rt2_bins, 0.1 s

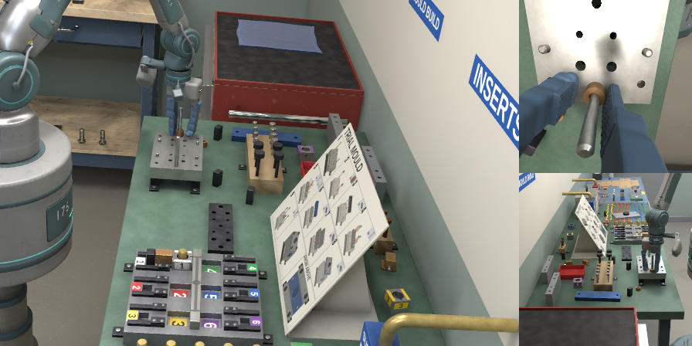R 322 379 73, 0 0 -100, -100 5 0, 31. Base. Camera 741 -1396 967, -9 87 -48, 98 16 11

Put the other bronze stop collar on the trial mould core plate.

0 128 128 132 128 128 128 168 128 128 128
